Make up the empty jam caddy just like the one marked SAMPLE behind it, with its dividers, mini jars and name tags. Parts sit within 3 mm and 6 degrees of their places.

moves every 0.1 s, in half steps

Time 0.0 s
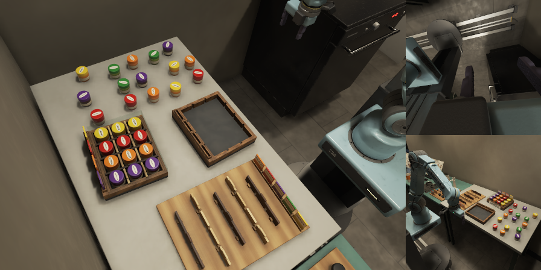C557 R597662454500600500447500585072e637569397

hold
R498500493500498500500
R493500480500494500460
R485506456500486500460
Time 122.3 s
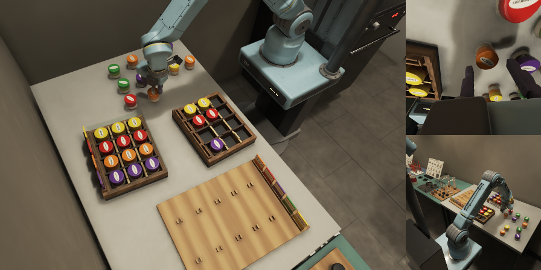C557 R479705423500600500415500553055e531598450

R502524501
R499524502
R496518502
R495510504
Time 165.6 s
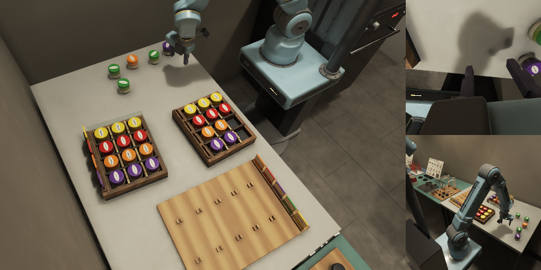C557 R500700460500600500426500567055e544580469

R438512611500582500500
R441514603502566501500
R448516591502546501500
R465514564500524500500
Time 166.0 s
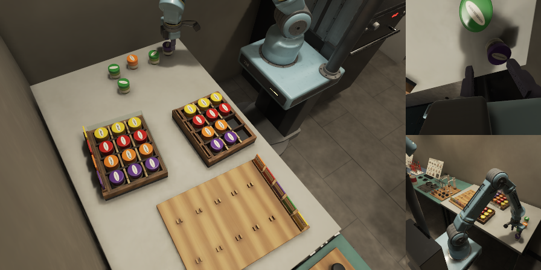C557 R489703479500600500459500591055e536585477

R480510537500508500500
R492506514
R496502505
R499500502
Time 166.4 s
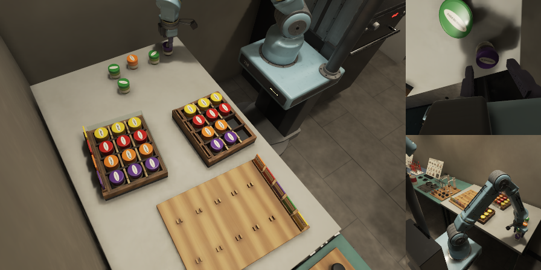C557 R487705484500600500463500593055e533587480

R499500502
hold
hold
hold
R500508497
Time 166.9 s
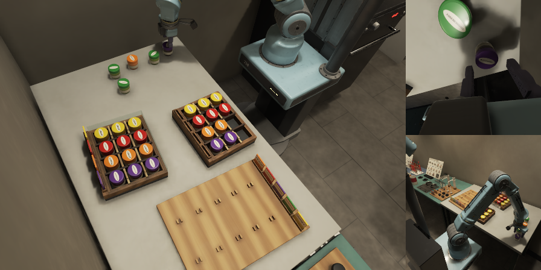C557 R487705484500600500463500593055e533587480

R500518497
R501524498
R500524500
R498518503
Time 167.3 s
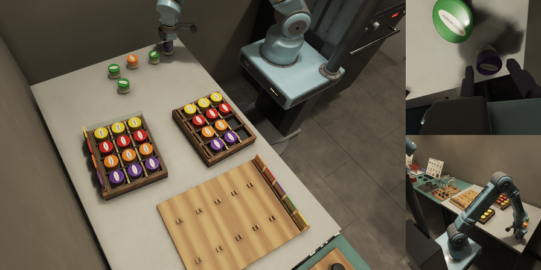C557 R487709484500600500463500593055e531589480

R498510506
R498504506
hold
hold
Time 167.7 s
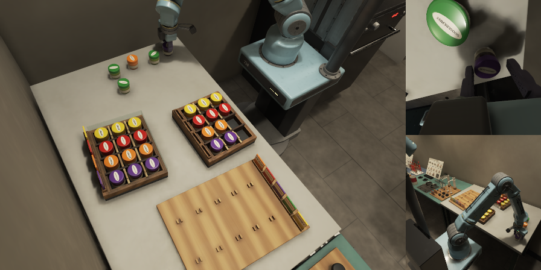C557 R486711485500600500463500593055e529590480

R500500500500500500479
hold
hold
hold
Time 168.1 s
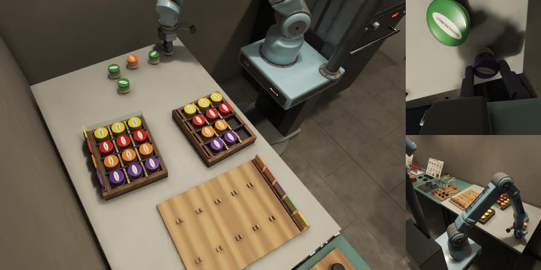C557 R486711485500600500463500593041e529590480

hold
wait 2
R500500500500500500490
hold
hold
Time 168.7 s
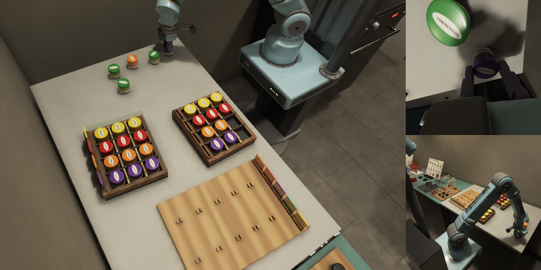C557 R486711485500600500463500593041e529590480

hold
hold
R501488498
R502476497
R513468482500496500500
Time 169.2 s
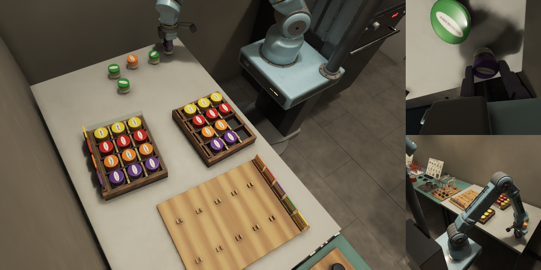C557 R486708484500600500463500593040e531589480

R527466463500492500500
R545466436500488500500
R559470417500484500500
R566474405500480500500
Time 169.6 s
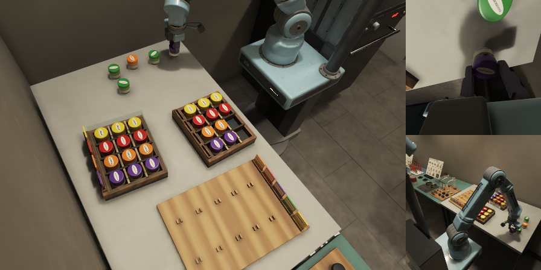C557 R495701472500600500455500589040e540582474

R568478401501478498500
R570480400501480498500
R571482398500480500500
R571484401500480500500
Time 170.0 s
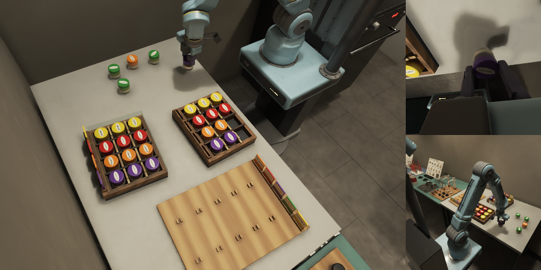C557 R510697450500600501442499581040e552577463

R572484399498478499500
R571486398498478499500
R570488400500480500500
R571490398500480500500
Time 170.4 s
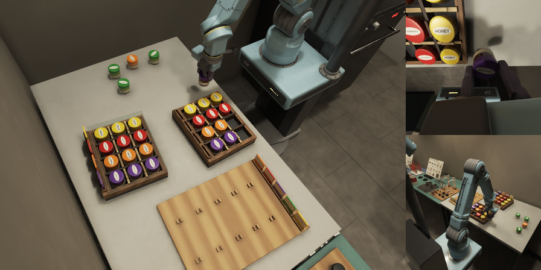C557 R523694431500600500431500572040e562575454

R572490399500480500500
R571492401500480500500
R570492400498480499500
R571494398498478499500
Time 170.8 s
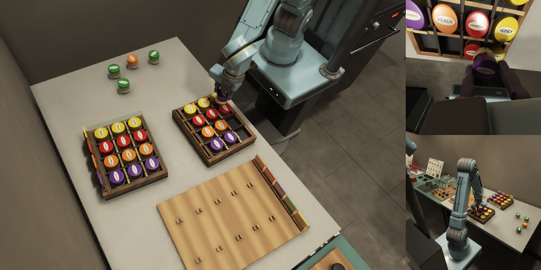C557 R538692409500600500421499561040e570575445

R570498402500480500500
R565502409500486500500
R556504422500490500500
R537506447
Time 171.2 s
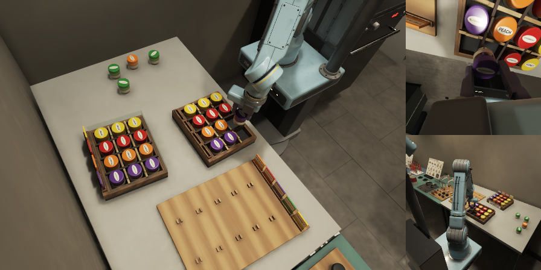C557 R554692387500600500413499550040e576579435

R520508473
R508506489
R502502494
hold
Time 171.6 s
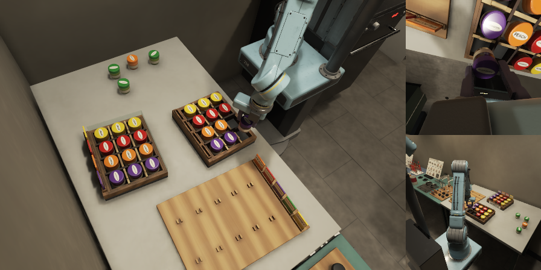C557 R557693383500600500413499549040e577581432

R500500500
hold
hold
R500500500
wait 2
R500508500500502497500
R500518500500506497500
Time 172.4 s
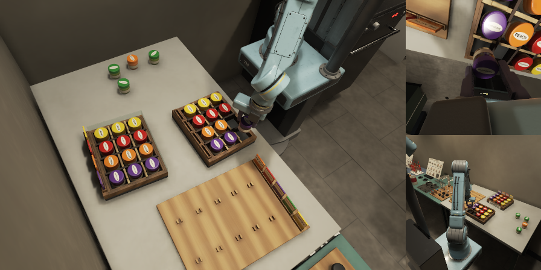C557 R557694382500600500413500550040e576581432

R500530500
R500538500
R500542500
R500542500
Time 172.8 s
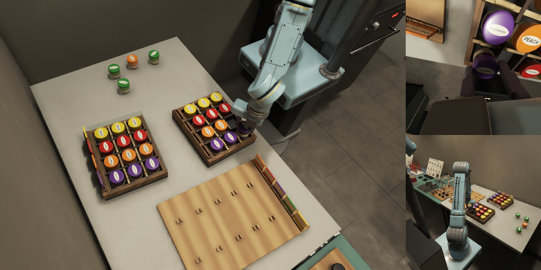C557 R557702382501600500414501551040e574585427

R500532500
R500520500
R500512503
R500508500500500500510
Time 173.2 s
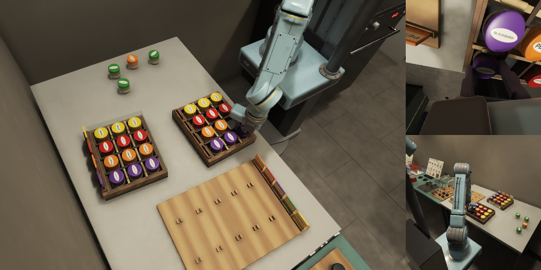C557 R557707383501600500414501551040e573588424

R500502500500500500509
hold
R500500500
hold
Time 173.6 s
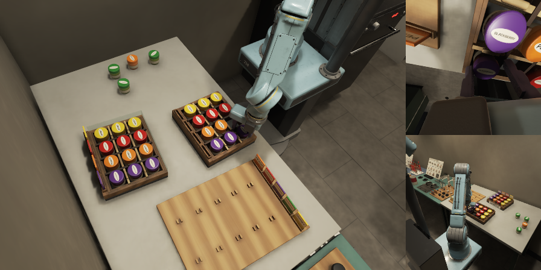C557 R557707382501600500414501551050e573588424

hold
hold
R503490500
R504480498e514488508
R498470503500502500500
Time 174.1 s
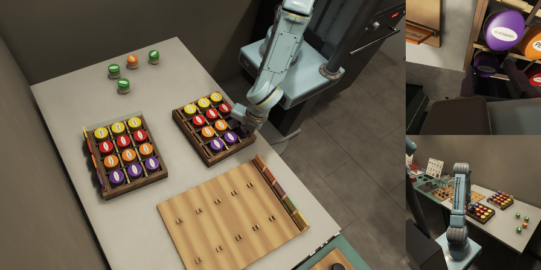C557 R557706382501600500414501551050e574587424

R484468511500506500500
R457472531500514500500
R433478547500522500505
R412486562500528500500
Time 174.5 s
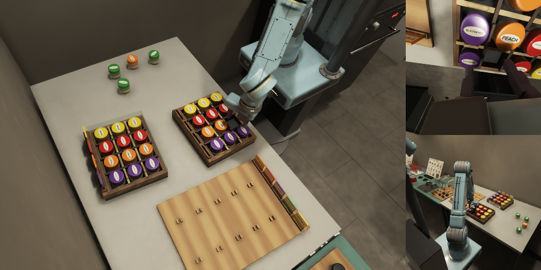C557 R551700387501600500418501558050e572583431

R402492569500532500500
R398496574500534500500
R398498574500534500500
R398500574502534501500
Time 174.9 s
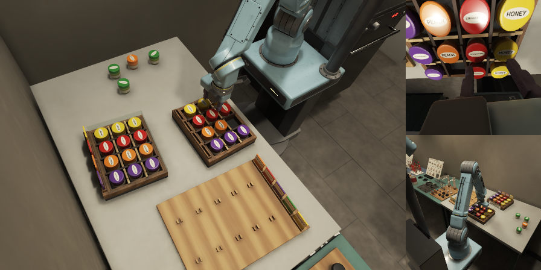C557 R528698404501600499437501578055e562582439

R399502572502534501500
R399502572500534500500
R401504573500532500500
R397504575500534500500
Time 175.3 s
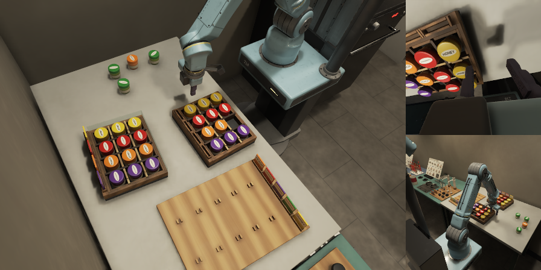C557 R509698418501600500456501590055e551584445

R399506572500534500500
R399506572500534500500
R399506572502534501500
R398508574500534503500
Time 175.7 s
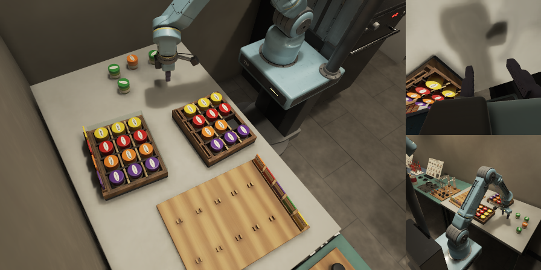C557 R484700436501600500483500599055e539590451

R399508572499532502500
R399510572500532500500
R402512572500532500500
R409512565499524502500
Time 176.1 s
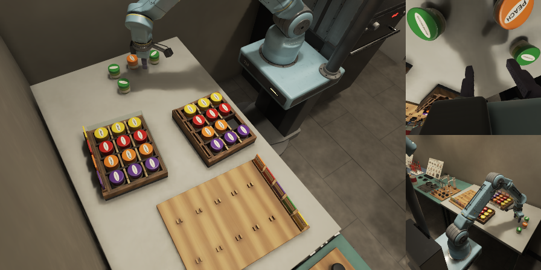C557 R463702451501600500507500600055e526600457

R423512557499514502500
R447512538500506500500
R469510522
R486504509
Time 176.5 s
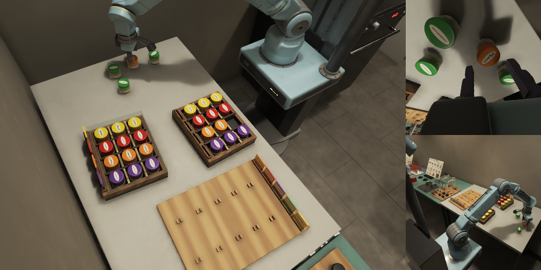C557 R451704460501600499514501599055e518608462

R495502504
hold
hold
R500500500
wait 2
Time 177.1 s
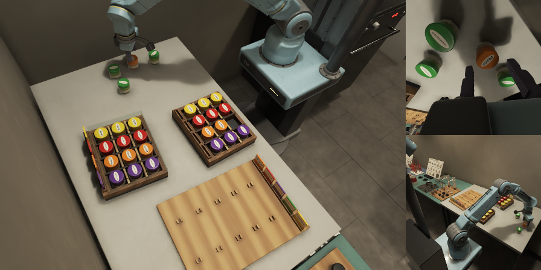C557 R450705461500600499514501599055e517609462

R500508500502502501500
R502516501
R503524500
R500524500
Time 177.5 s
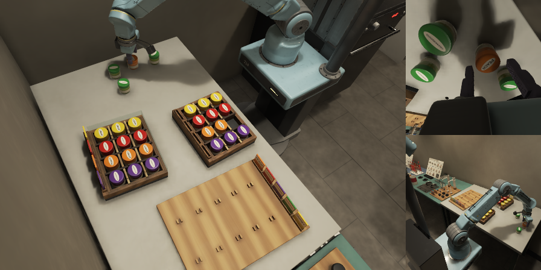C557 R450708461500600500515500599055e517610462

R500518503
R501510506
R501504506
hold
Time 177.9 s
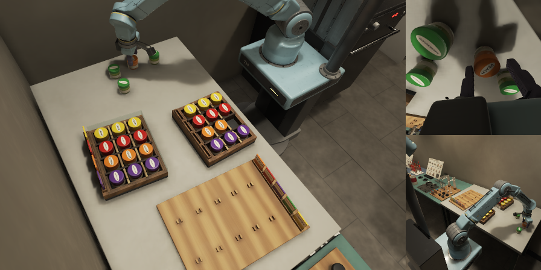C557 R450710462500600500515500599055e516611462

hold
R500500500500500500479
hold
hold
hold
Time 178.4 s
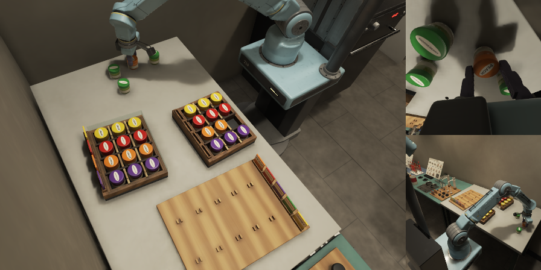C557 R450710462500600500515500599041e516611462

hold
hold
hold
R500500500500500500490
hold
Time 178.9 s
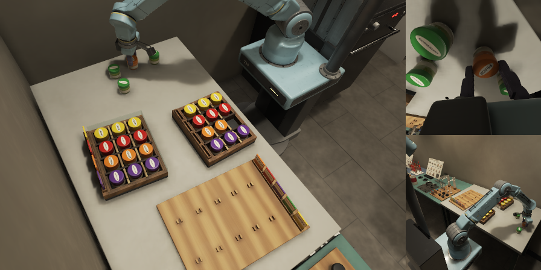C557 R450710462500600500515500599041e516611462

hold
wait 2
R500488500
R501478498500498500500
R514476491500486500500
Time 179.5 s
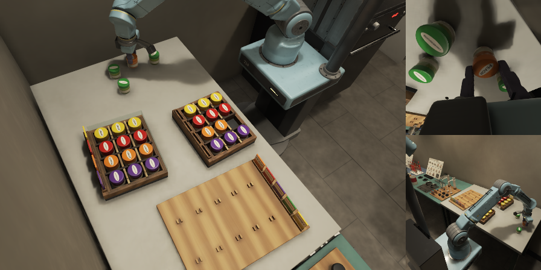C557 R450708462500600500514500599040e517610462

R529480481500470500500
R550478470502450501500
R568476458502432501500
R581476451500422500500
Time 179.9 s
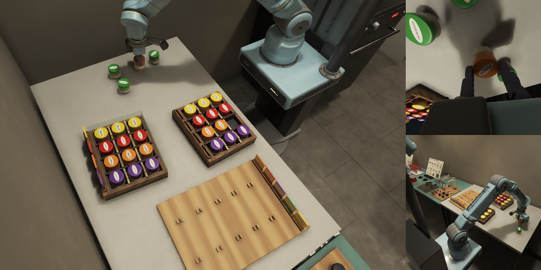C557 R462703454499600500472500596040e523601462

R588478446500416500500
R589478444500412500500
R589478444500412500500
R588480446501412498500
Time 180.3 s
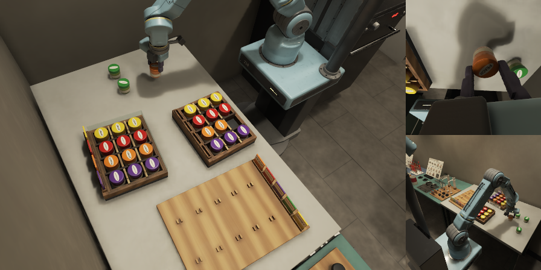C557 R481698442499600500419500558040e533590463

R587482447501414498500
R588484446500414500500
R589482447500414500500
R589484447500414500500
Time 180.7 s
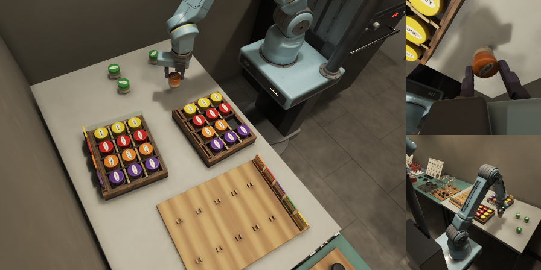C557 R500695430500600500400500497040e542583463

R588486446498412499500
R588486446498414499500
R588486446500414500500
R591488445500412500500
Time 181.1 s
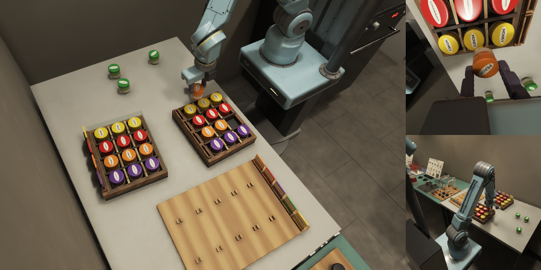C557 R519692419500600500423500436040e549579462

R588490446500414500500
R587492447500416500500
R583496449500422500500
R573500455498446499500
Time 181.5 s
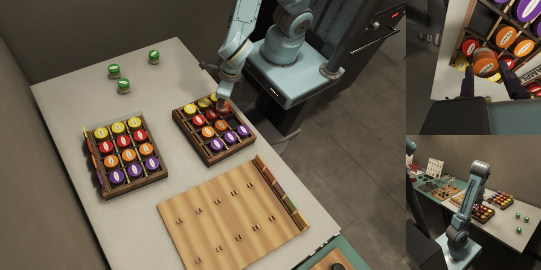C557 R535691408500600500468500405040e553577458

R563506462500470497500
R543510475501488498500
R524512485
R510510493
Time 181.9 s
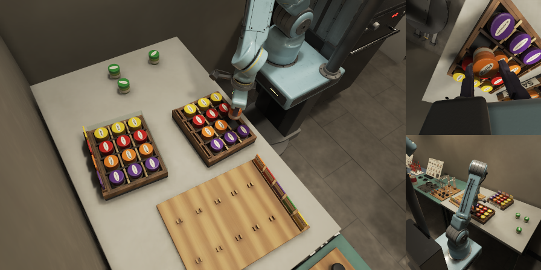C557 R546693402501600500482500402040e555578453

hold
R501502498
hold
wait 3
R500508500502500501500
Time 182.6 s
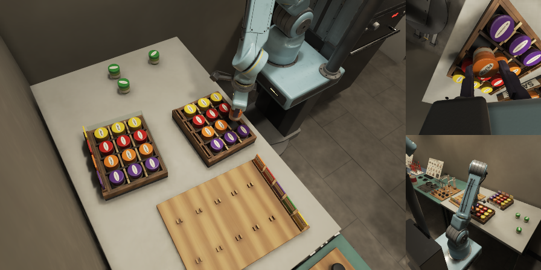C557 R546693402501600500481500402040e555579452

R502518501503498502500
R502530501
R500538500502500501500
R500544500
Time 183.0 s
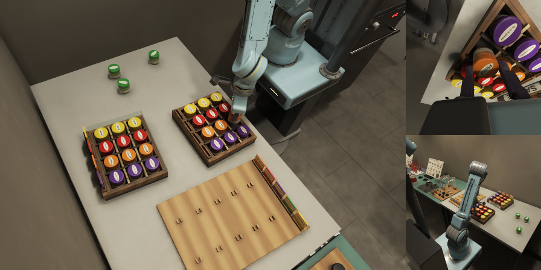C557 R546699402500600502482502402040e553582447

R500542500
R500532500
R500520500
R500510500
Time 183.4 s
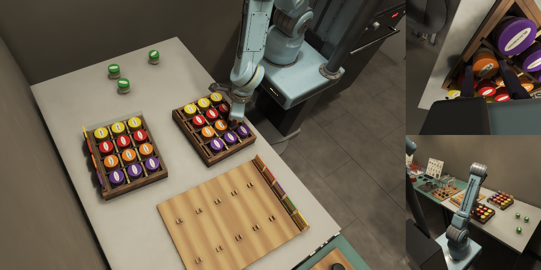C557 R546706402500600502482502402040e551585443

R500506500500500500510
R500504500500500500509
hold
hold
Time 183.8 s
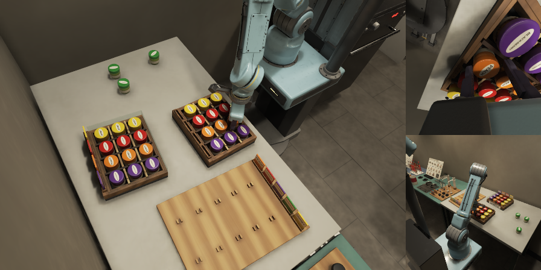C557 R546707402500600502482502402050e551586442

hold
hold
R500492503
R502482504
R504468498500502500500
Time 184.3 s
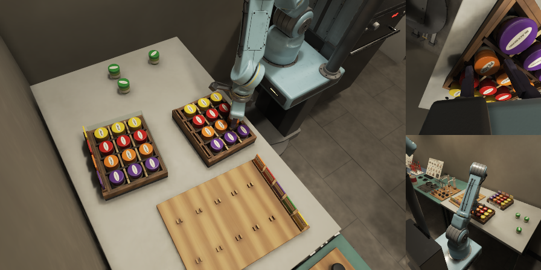C557 R546705403500600502482502402050e551585443

R509462484500506500473
R521466458500518500500
R534474431500530500500
R544482408500538500500
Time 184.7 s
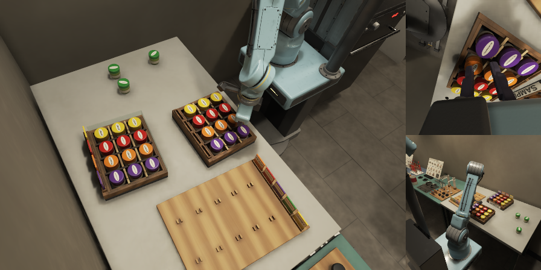C557 R551698391500600502466502406023e556583442

R548488399499540502500
R552494394497542500500e541524431
R553498392497544500500
R552502394500544500500
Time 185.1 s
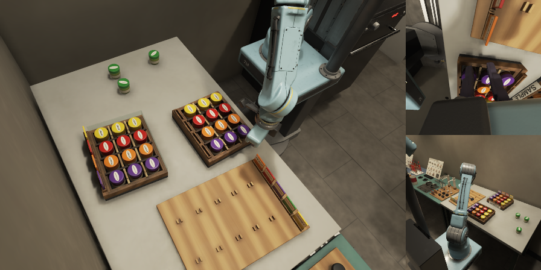C557 R561697371500600501441500419023e564588428

R552504394500544500500
R552508394497544500500
R550510395497542500500
R545512406499534502500
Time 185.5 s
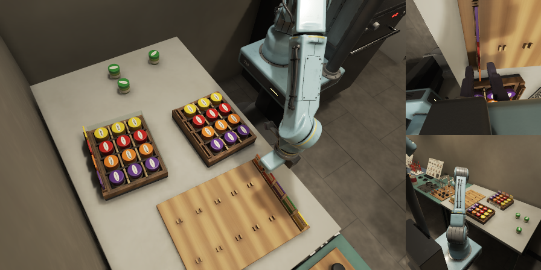C557 R573699345500600500416500446023e573598413

R538512421500526500500
R527512447498514499500
R513512470
R504506488
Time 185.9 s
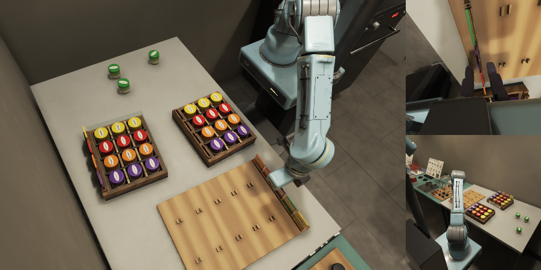C557 R578701336500600500411500454023e578606404

R502502494
hold
hold
hold
R495510496
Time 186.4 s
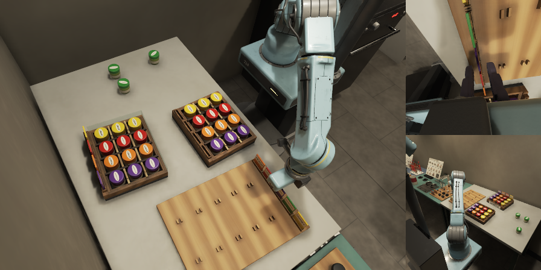C557 R578701335500600500412500453023e578607404

R492522494
R494534495
R497534498
R498526499
